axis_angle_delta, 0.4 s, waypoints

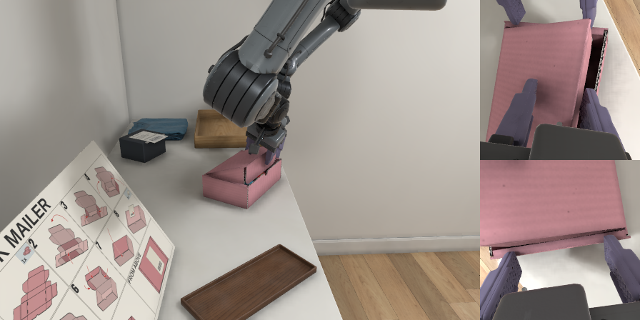R 355 -126 75, 3 51 -86, 100 -5 1, 90. L 318 -22 110, 31 -45 -84, -93 5 -37, 48. Base. Camera -82 937 535, 40 -83 -39, -90 -44 1

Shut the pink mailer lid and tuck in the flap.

right position: -0.1 -0.1 -0.7; rotation: -0.94 0.30 -0.16 1.0; gripper: 9.0
left position: -0.6 0.2 -1.8; rotation: 0.06 1.00 -0.02 8.6; gripper: 6.1
base: 0.0 0.0 0.0
